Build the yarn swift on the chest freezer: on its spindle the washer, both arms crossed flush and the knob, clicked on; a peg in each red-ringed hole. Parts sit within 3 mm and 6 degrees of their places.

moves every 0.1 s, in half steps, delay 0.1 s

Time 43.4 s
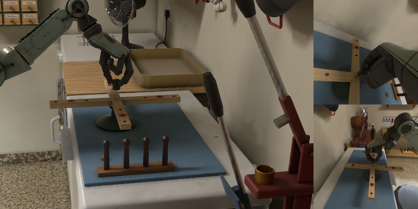C521 R469632648500600500598500478021t519537648i530577649m508577649r487552568e373616611

R500524500
R499522498
R500518500
R500514500
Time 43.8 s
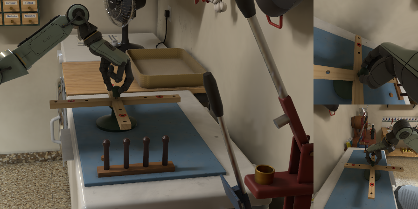C521 R469637648500600500598500478021t519537648i530577649m508577649r487552568e371616610

R500514500
R500516500
R500522500
R500528500
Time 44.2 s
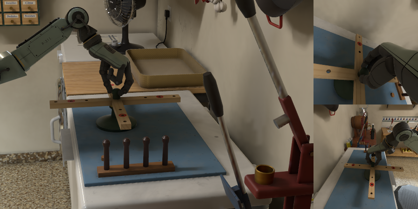C521 R469639648501600500598499478021t519537648i530577649m508577649r487552568e371617610

R502530499
R502534499
hold
hold
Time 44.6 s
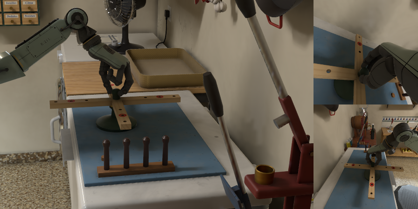C521 R469639648502600500598498478021t519537648i530577649m508576649r487552568e371617610

R502518499t502519494i499491498m500491497
R500502500t500501500i500499500m500499500
R500500500t500499500i500501500m500501500
R500498500t500501500i499500500m500499500
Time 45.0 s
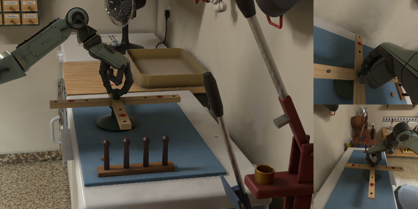C521 R469639648500600500598500478023t519535648i531577649m507577649r487552568e371617610

Rt500502500m500500499
Rt500501500i500500499
Rt500497499i500503499m500504499
Rt500492499i500508500m500507500r500498504
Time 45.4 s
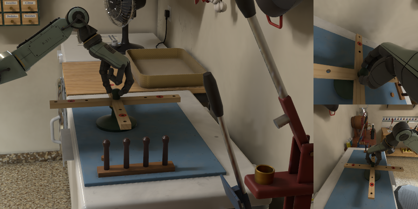C521 R469639648500600500598500478026t519534649i531579649m507578649r487552568e371617610

Rt500492500i500508501m501508501r500497507
Rt500496501i500504501m501503501r500497508
Ri500500501r500499507
R500498500i500498500r500500505
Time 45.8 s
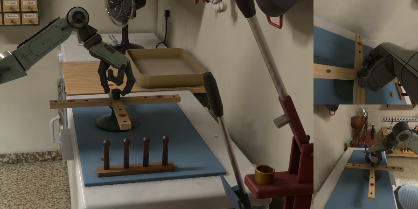C521 R469638648500600500598500478041t519526648i531587650m508586650r487549574e371617610

R500482500r500500503
R501460497t500503500i500498500m500499500
R507440486500498500500i500499500
R517436467500494500500t501511498i500495499m500495499r500500498
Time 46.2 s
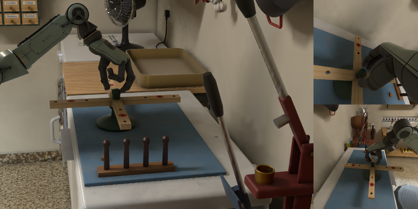C521 R469634648500600500598500478038t519528649i530585650m508584650r487549579e372616611

R530464440500484500500t500501500i500499500m500499500r500500501
R541496416500476500500t500498500r500500501
R546512406501474502500
R547514405500474500500
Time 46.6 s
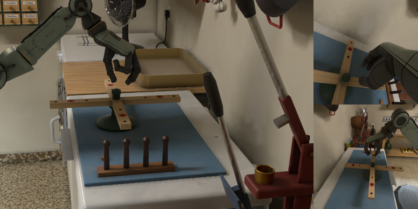C521 R476626633500600500600500492033t519531648i530583650m508583650r487549580e378615604

R546516408499476498500
R545516408500476500500
R546516408500476500500
R546516406499476498500
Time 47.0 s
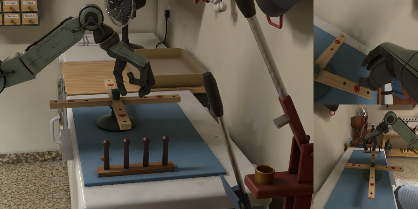C521 R485629615499600500600501509034t519530648i530583650m508583650r487549580e382614597

R546516406501476497500
R546516408502476499500
R546514408499476498500
R546514408499476498500
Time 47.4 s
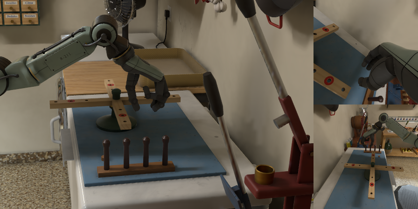C521 R496633594499600501596500528034t519530648i530583650m508583650r487549580e390610586

R545514408499476498500
R542514412499476498500
R531510433499482498500
R521506457500490500500
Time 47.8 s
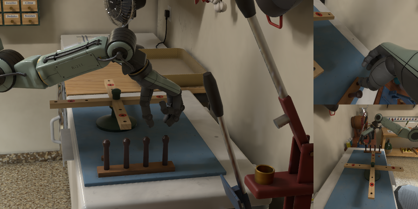C521 R507637572500600500588500547034t519530648i530583650m508583650r487549580e403599573

R509502481
R501500497497498499500
R499500503
hold
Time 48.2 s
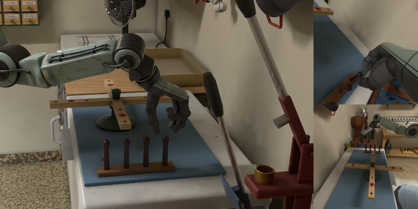C521 R509637568500600500586500551034t519530648i530583650m508583650r487549580e404597571

R500502500t500501500i500498500m500499500
R500508500t500504500i500495500m500495500
R501518502500502500500
R501526502t500501500i500499500m500499500
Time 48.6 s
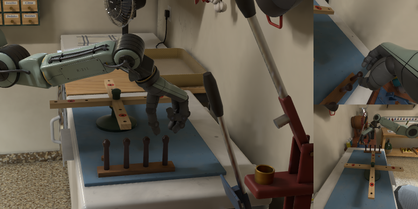C521 R509638568500600500586500551031t519531648i530581650m508581650r487549580e404598571

R499528503t500506499i500497499m500498499r500500498
R500524500t500501500i500499500m500499500r500499500
R500518500t500502500i500498500m500498500r500500499
R500510500t500498501i500501501m500500501r500500501
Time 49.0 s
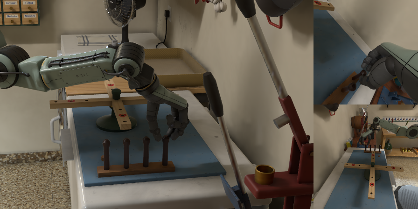C521 R509644568500600500587500550023t520535648i530577650m508578649r487548579e403599572

R500506500t500502500i500497500m500497500
Rt500504500i500495500m500495500
Rt500505500i500494500m500495500
Rt500504500i500495500m500495500
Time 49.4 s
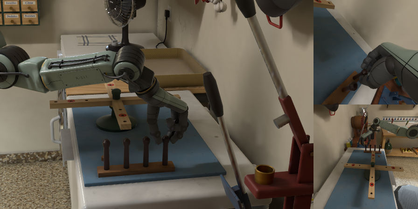C521 R509645568500600500587500550017t520537648i531574650m508574650r487548580e403599572

Rt500499500i500494500m500495500
Rt500502499i500498499m500499499
Rt501508498i499498499m500498499r500500498
Rt501515496i499497498m499497498r500500496
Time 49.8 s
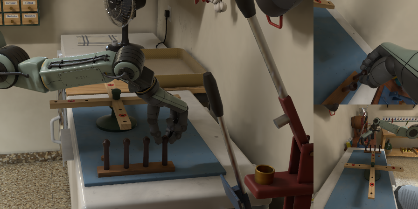C521 R509645568500600500587500550015t519537649i531570650m508571650r487548580e403599572

Ri499495498m499495498
R498494501i499493498m499494498r500500496
R498484501r500500497
R500474500i499494498r500500497
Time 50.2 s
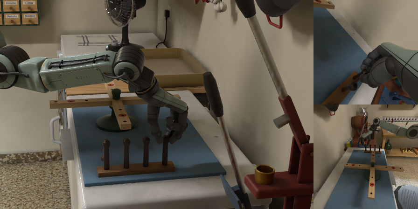C521 R509644568500600500587500550012t520540648i531570650m508571650r487548575e403599572

R500468500r500501497
R500468500
R500480500r500501497
hold
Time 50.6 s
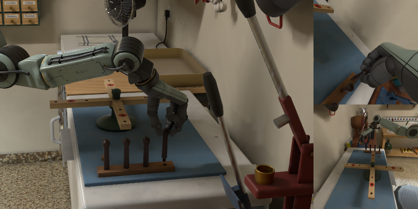C521 R509638568500600500587500550012t520540648i531570650m507571650r487549571e404598572

Rm500494497r500501497
hold
R501496502
R498484512r500501499
